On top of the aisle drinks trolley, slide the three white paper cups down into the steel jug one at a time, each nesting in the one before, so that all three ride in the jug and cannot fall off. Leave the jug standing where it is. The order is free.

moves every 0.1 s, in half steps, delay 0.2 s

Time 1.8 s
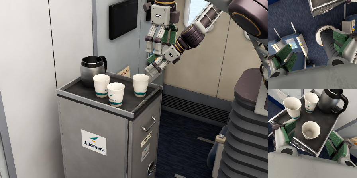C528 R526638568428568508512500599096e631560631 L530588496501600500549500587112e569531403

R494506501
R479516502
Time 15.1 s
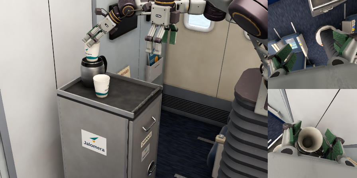C528 R456619594427568508511500599072e598577598 L530588496501600500549500587112e569531403

R504548498
R504526500
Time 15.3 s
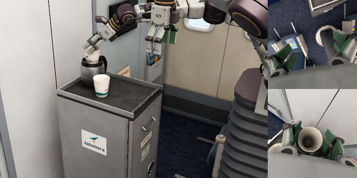C528 R456629594428568508511500599072e598581599 L530588496501600500549500587112e569531403

R504512500500500500524
hold
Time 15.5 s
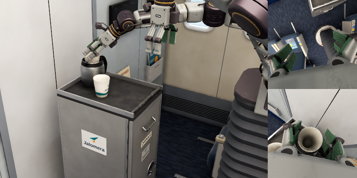C528 R456633594427568508511500599072e598583599 L530588496501600500549500587112e569531403

R504502500
hold
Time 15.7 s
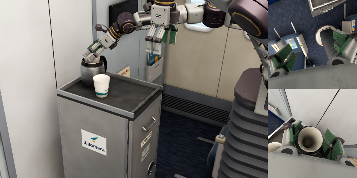C528 R456634594427568508511500599081e598583598 L530588496501600500549500587112e569531403

hold
hold
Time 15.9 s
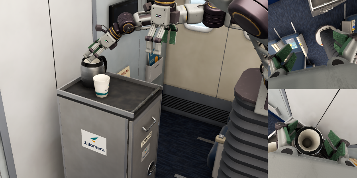C528 R456634594427568508511500599096e598583599 L530588496501600500549500587112e569531403

hold
hold
R514490484500508500500
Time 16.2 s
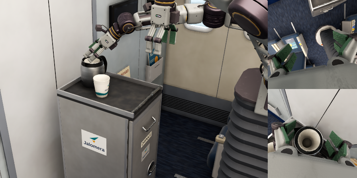C528 R456634594427568508511500599096e598583599 L530588496501600500549500587112e569531403

R529480463500514500500
R544482445501516502500
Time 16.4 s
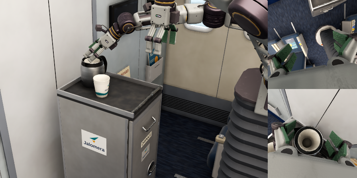C528 R458632591428568511515500599096e598581599 L530588496501600500549500587112e569531403

R554494433500516500500e509442500
R557506427500516500500
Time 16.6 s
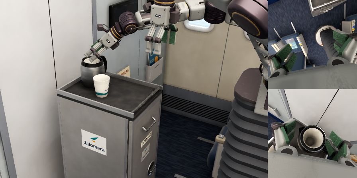C528 R463631585428568515521500598096e600575601 L530588496501600500549500587112e569530403

R556514428500518500500
R554524429499518498500
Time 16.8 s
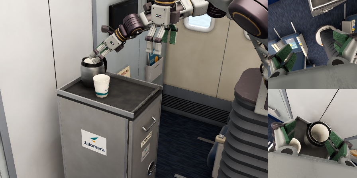C528 R467631579429568519526500597096e601569600 L530588496501600500549500587112e569530403

R552528429499516498500
R545528442501516497500
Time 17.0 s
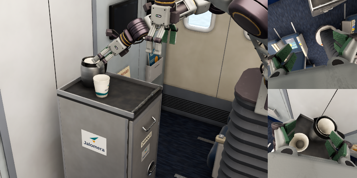C528 R473633571430568524532500595096e601566598 L530588496501600500549500587112e569530403

R533526459502516499500
R518514478500510500500
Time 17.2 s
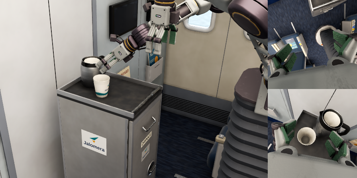C528 R479637563433568529539500592096e600564595 L530588496501600500549500587112e569530403

R508506494
hold
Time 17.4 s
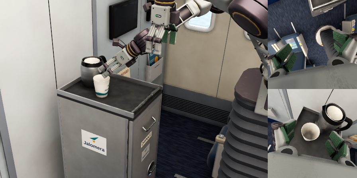C528 R480638561433568531542500591096e599565593 L530588496501600500549500587112e569530403

hold
R479518512
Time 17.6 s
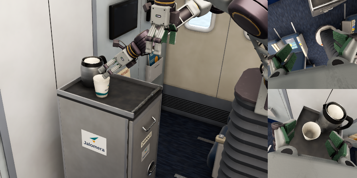C528 R480638561434568531542500591096e599565593 L530588496501600500549500587112e569530403

R456536524
R454544525
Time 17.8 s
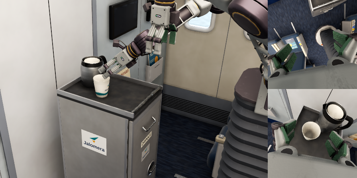C528 R478640562434568531542500591096e598566592 L530588496501600500549500587112e569530403

R467538519
R483524511
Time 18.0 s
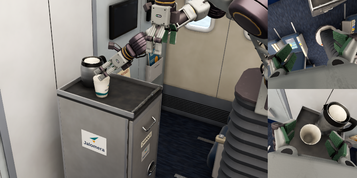C528 R471646566434568531542500591096e596572589 L530588496501600500549500587112e569530403

R496510504
R501502502
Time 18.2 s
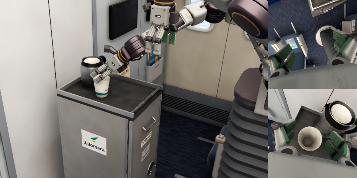C528 R470648567434568531542500591096e595575588 L530588496501600500549500587112e569530403

hold
hold
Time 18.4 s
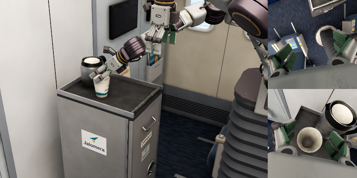C528 R470648567434568531542500591096e595576588 L530588496501600500549500587112e569530403

R503500501500500500475
hold
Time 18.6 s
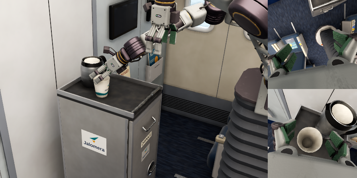C528 R469648567434568531542500591096e595576588 L530588496501600500549500587112e569530403

R504500500
hold
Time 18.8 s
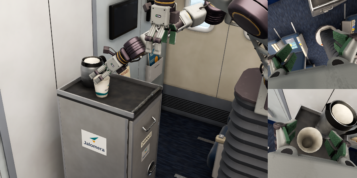C528 R469648567434568531542500591077e595576588 L530588496501600500549500587112e569530403

hold
hold
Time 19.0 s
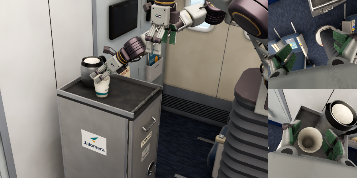C528 R470648567434568531542500591073e595576588 L530588496501600500549500587112e569530403

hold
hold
